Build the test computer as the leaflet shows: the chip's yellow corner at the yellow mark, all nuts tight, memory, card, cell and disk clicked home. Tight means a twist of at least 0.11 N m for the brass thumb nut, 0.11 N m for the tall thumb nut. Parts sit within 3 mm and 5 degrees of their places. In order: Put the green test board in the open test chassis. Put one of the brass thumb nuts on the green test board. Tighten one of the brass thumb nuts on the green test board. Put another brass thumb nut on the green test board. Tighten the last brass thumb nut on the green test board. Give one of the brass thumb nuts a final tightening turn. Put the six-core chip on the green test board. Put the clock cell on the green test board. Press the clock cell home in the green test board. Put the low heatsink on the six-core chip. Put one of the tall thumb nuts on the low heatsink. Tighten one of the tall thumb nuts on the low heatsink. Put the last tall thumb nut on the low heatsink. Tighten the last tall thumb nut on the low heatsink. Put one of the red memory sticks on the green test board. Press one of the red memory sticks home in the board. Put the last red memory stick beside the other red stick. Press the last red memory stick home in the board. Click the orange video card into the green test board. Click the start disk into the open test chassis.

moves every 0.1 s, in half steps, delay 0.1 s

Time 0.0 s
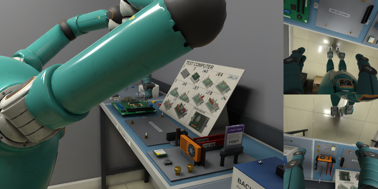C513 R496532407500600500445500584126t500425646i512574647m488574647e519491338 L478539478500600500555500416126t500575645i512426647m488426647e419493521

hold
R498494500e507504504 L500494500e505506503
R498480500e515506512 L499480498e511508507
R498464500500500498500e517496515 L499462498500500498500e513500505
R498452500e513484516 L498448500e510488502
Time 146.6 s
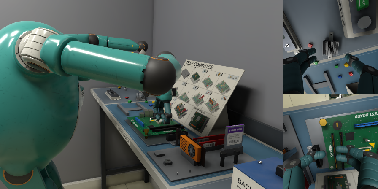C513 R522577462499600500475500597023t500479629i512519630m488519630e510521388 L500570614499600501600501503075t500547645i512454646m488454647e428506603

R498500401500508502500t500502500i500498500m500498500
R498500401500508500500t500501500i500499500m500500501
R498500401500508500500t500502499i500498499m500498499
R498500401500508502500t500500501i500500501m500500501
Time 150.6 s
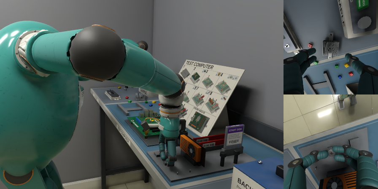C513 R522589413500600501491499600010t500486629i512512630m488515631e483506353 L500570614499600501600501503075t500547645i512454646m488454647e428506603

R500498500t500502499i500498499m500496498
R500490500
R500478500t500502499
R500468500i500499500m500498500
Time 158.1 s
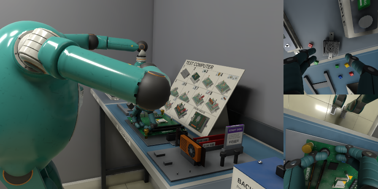C513 R504587472494599510436488576017t500484623i512518630m488519631e509531391 L500570614499600501600501503075t500547645i512454646m488454647e428507603

Rt500490514
R493528504t500489514
R493518504t500487514
R495506505t500487514
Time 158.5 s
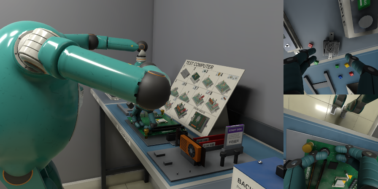C513 R504586472494599510436488576018t500483627i512518630m488519631e509530392 L500570614499600501600501503075t500547645i512454646m488454647e428507603

R495498503t500487512
R498496500t500488510
R506494491496500499500
R512494485491500494500t500491504
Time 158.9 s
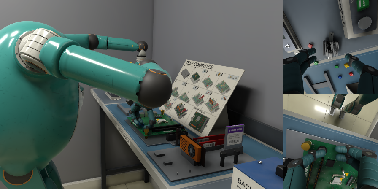C513 R503584473492599510436488575023t500478636i512518630m488519631e510530392 L500570614499600501600501503075t500547645i512454646m488454647e428507604

R513498483492500492500t500495501
R512500485492500492500t500499498
R509500490493500494500t500507493
R503500495495500497500t500508492
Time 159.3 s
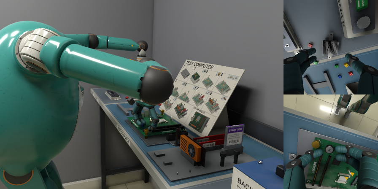C513 R506583469499600503435496576029t500472637i512518630m488519631e510527392 L500569614499600501600501503075t500547645i512454646m488454647e428506603

R501502496t500507494
R500502498498500500500
R500502498
hold
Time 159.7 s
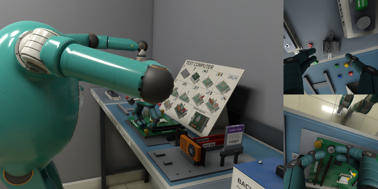C513 R506583468500600501435499576021t500480630i512518630m488519631e510527393 L500570614499600501600501503075t500547645i512454646m488454647e428506603

hold
hold
hold
R500504500
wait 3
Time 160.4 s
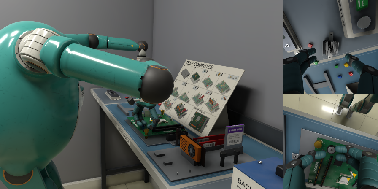C513 R506583468500600501435499576021t500481630i512518630m488519631e510527393 L500570614499600501600501503075t500547645i512454646m488454647e428506603

R500476500e504480499
R500452498
R503440497
R508444492500498500500
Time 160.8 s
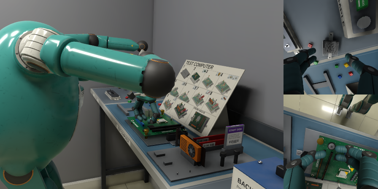C513 R506576468500600501435499576021t500481630i512518630m488519631e511523393 L500570614499600501600501503075t500547645i512454646m488454647e428506603

R530454472500492500500
R547470452500488500500
R556488442500486500500
R556498442500484502500
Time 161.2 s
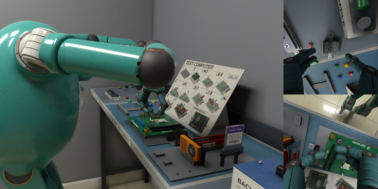C513 R514568461500600502430499572021t500481630i512518630m488519631e510516387 L500570614499600501600501503075t500547645i512454646m488454647e428506603

R550500451500486500500
R539502460498490500500
R531502469498492500500
R522500479500494500500
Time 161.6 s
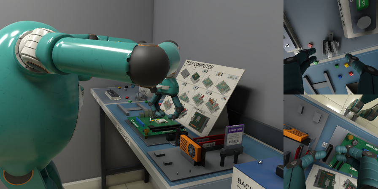C513 R524568450500600501424499565021t500481630i512518630m488519631e505514378 L500570614499600501600501503075t500547645i512454646m488454647e428506603

R511500488
hold
hold
hold
hold
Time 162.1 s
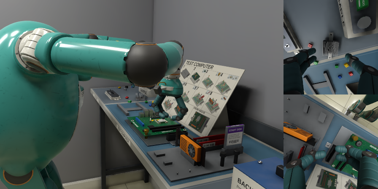C513 R526568448500600501423499563021t500481630i512518630m488519631e504513376 L500570614499600501600501503075t500547645i512454646m488454647e428506603

hold
Rt500494506i500507506m500506506
Rt500479515i500524516m500523515
Rt500457517i500543517m500542516
Rt500453509i500547509m500547509
Rm500533501
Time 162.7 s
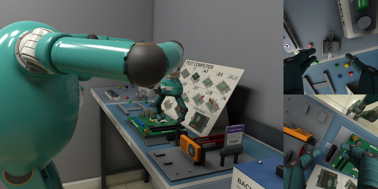C513 R526568448500600501423499563063t500460645i512541646m488540646e504513376 L500570614499600501600501503075t500547645i512454646m488454647e428506603

Rt500483497i500516497
Rm500505498
Rm500502499
R502500499t500504500i500496500m500497500
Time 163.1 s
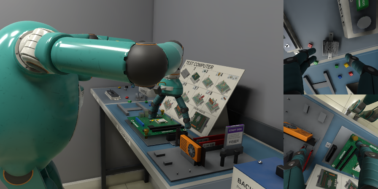C513 R526568448500600501422499563126t500426646i512573647m488573647e504513376 L500570614499600501600501503075t500547645i512454646m488454647e428506603

R514500485500496500500t500513500i500487500m500488500
R528500472500492500500m500488500
R533500467500492500500t500510500i500489500m500489500
R533502467500492500500t500506500i500488500m500489500
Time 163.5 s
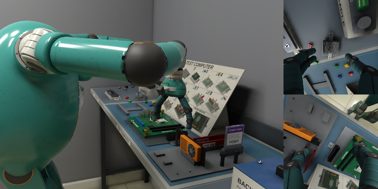C513 R529567445500600502421499561109t500436646i512562647m488563647e503512374 L500570614499600501600501503075t500547645i512454646m488454647e428506603

R534500465498490500500t500505500i500488500m500489500
R534500465498490500500t500505500i500488500m500489500
R533500467500492500500t500506500i500488500m500489500
R531500467500492500500t500507500i500488500m500489500
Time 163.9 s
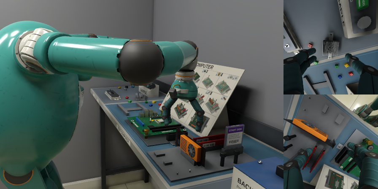C513 R537568438500600501416499555089t500444646i512549647m488550647e501511371 L500570614499600501600501503075t500547645i512454646m488454647e428506603

R531500467500492500500t500509500i500488500m500489500
R534500465500492500500t500509500i500488500m500489500
R534500465500490500500t500509500i500488500m500488500
R533500467498490500500t500509500i500488500m500488500
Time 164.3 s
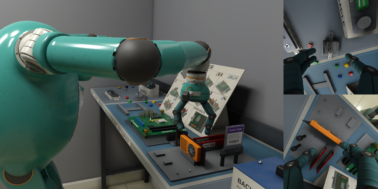C513 R544568430499600501413499550066t500453646i512535647m488538647e500511369 L500570614499600501600501503075t500547645i512454646m488454647e428506603

R533500467499492498500t500509500i500489500m500487500
R533500467500492498500t500511500i500495500m500494500
R533500467500492500500t500512500i500496500m500494500
R531500467500492500500t500513500
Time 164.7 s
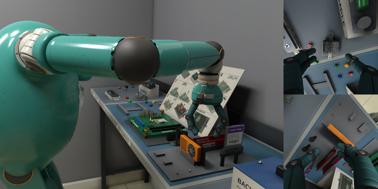C513 R551568423500600501410499543042t500464646i512522647m488524647e499510369 L500570614499600501600501503075t500547645i512454646m488454647e428506603

R531500469500490500500t500502499i500497499m500497499
R530502470498492500500t500505498i500495499m500495498
R527504474498494500500t500503500i500499500m500498500
R525506475500494500500t500507499i500498500m500497500
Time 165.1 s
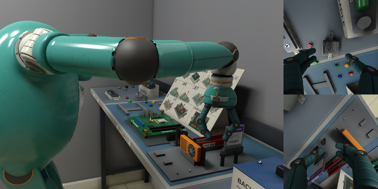C513 R558568416499600501407499537030t500473645i512519646m488520646e500510369 L500570614499600501600501503075t500547645i512454646m488454647e428506603

R518512480500494500500t500506499i500498499m500497499
R512518486t500501500i500501500m500501500
R505520495i500503501
R502518499t500499501i500503501m500503501
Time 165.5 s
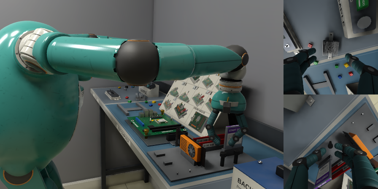C513 R563570411499600501406499534021t500480645i512517646m488517646e500512370 L500570614499600501600501503075t500547645i512454646m488454647e428506603

R500512500
hold
hold
hold
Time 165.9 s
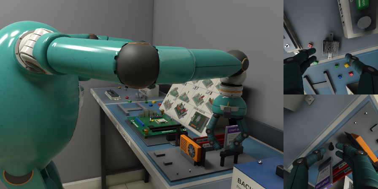C513 R563573411499600501406499534025t500479645i512520647m488520647e500513370 L500570614499600501600501503075t500547645i512454646m488454647e428506603

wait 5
L500516500
L498532500
L498540500498500501500
L500538500
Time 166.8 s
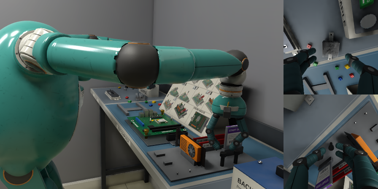C513 R563573411499600501406499534025t500479645i512520647m488520647e500513370 L500573614499600501600501503075t500547645i512454646m488454647e428508603

L500538498
L499536498
L498530500
L500524502
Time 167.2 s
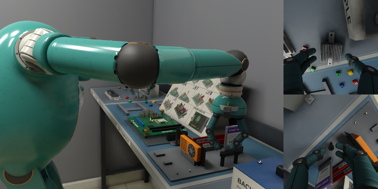C513 R563573411499600501406499534025t500479645i512520647m488520647e500513370 L500582614498600500600502503075t500547645i512454646m488454647e429512603

L500514500
hold
hold
hold
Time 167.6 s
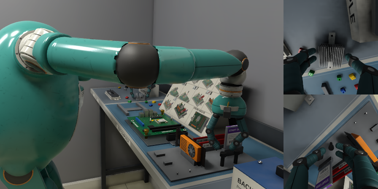C513 R563573411499600501406499534025t500479645i512520647m488520647e500513370 L500585614498600500600502503075t500547645i512454646m488454647e429514603

Lt500495500i500505500m500504500
hold
Lt500495500i500505500m500505500
Lt500495500i500505500m500505500
Lt500495500i500505500m500505500
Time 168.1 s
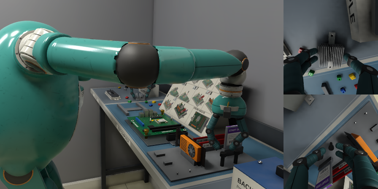C513 R563573411499600501406499534025t500479645i512520647m488520647e500513370 L500585614498600500600502503066t500542646i512459646m488459647e429514603

Lt500495500i500505500m500505500
Lt500495500i500505500m500505500
Lt500495500i500505500m500505500
Lt500499500i500505500m500505500
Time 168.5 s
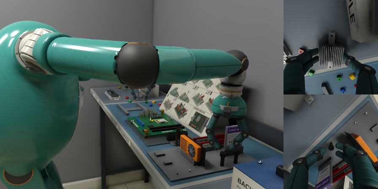C513 R563573411499600501406499534025t500479645i512520647m488520647e500513370 L500585614498600500600502503055t500536646i512464647m488464647e429514603

Lt500499500i500501500m500501500
Lt500491498i500506499m500506498
Lt500481496i500512498m500512497
Lt500476493i500517496m500517496
Lt500478494
Lt500477493i500518496m500518496
Lt500478494
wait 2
L500470500
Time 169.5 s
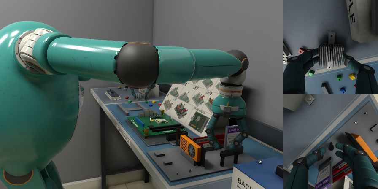C513 R563573411499600501406499534025t500479645i512520647m488520647e500513370 L500585614498600500600502503050t500533645i512466646m488466646e429514603

L500440500
R500498500 L500424502
L500424498
R500500500500498500500 L504422484500506502500
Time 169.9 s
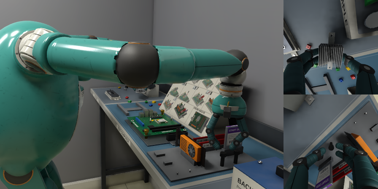C513 R563573411499600501406499534025t500479645i512520647m488520647e500513370 L500572614498600500600502503050t500533645i512466646m488466646e428509603

L506428467500512500500
L514450437500518500500
L518474412500526500500e519482490
L521490400500530500500
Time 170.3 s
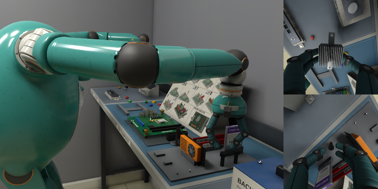C513 R563573411500600501406499533025t500479645i512520647m488520647e500513370 L502560603498600500600502491050t500533645i512466646m488466646e428502603

L522496396500530500500
L522500396500532500500
L522500396498532500500
L521500394498532500500
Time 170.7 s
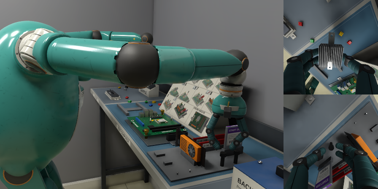C513 R563573411499600501406499533025t500479645i512520647m488520647e500513370 L507559581499600501595502468050t500533645i512466646m488466646e435501599

L521500394500532500500
L522500396500530500500
L522500396500530500500
L520500396500532500500
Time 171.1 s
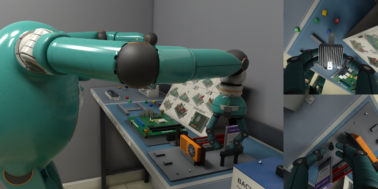C513 R563573411499600501406499533025t500479645i512520647m488520647e500513370 L512559554499600502583502444050t500533645i512466646m488466646e448503589

L520500396500532500500
L520500396498532500500
L522500398499530498500
L520500396500530498500
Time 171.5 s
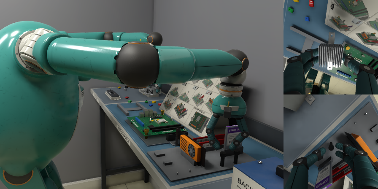C513 R563573411499600501406499533025t500479645i512520647m488520647e500513370 L516559534499600501568502427050t500533645i512466646m488466646e457503580

L520500396500532500500
L520500396500532500500
L520504398500530500500
L518516405500528500500
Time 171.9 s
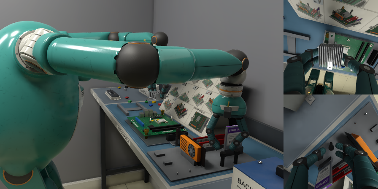C513 R563573411499600501406499533025t500479645i512520647m488520647e500513370 L521560511500600502549502413050t500533645i512466646m488466646e467504564

L516532421500524498500
L510546453500514498500
L504554484
L500546500
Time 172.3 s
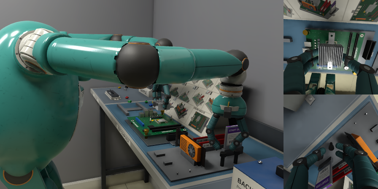C513 R563573411499600501406499533025t500479645i512520647m488520647e500513370 L524568497500600503536503407050t500533645i512466646m488466646e473507549

L500530502
R500500500 L500514500
L500506500
hold
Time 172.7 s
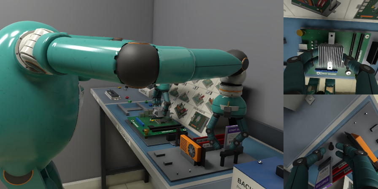C513 R563573411500600501406499533025t500479645i512520647m488520647e500513370 L524574497500600503536502407050t500533645i512466646m488466646e473511549

hold
hold
L500506500
L501512502500502502500
L501514502
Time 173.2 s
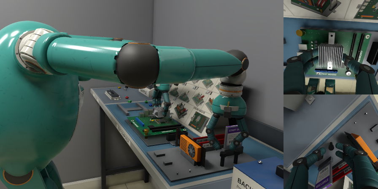C513 R563573411500600501406499533025t500479645i512520647m488520647e500513370 L524574497501600503536502407050t500533645i512466646m488466646e473512549

L500510500498500500500
L500510500
L500510500
L500510500
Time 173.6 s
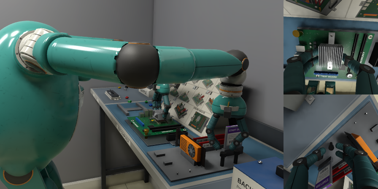C513 R563573411499600501406499533025t500479645i512520647m488520647e500513370 L524577498500600502536501407050t500533645i512466646m488466646e472513549

L500508500
L500504500
hold
hold
L500502500t500489498i500510499m500509499
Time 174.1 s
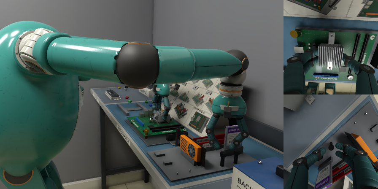C513 R563573411499600501406499533025t500479645i512520647m488520647e500513370 L524579498500600502536501407051t500534645i512466646m488466646e472514549

Lt500501500i500501500m500501500
Lt500501500i500499500m500499500
Lt500502500i500497500m500497500
Lt500503500i500496500m500496500
Lt500507500i500492500m500493500
Lt500507500i500495500
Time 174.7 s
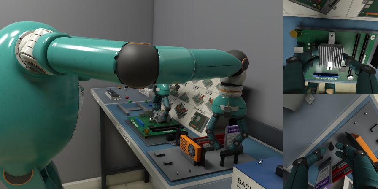C513 R563573411499600501406499533025t500479645i512520647m488520647e500513370 L524579498500600502536501407056t500537645i512463647m488463647e472514549

Lm500496500
Lt500502500i500499500m500499500
hold
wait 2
L500486500
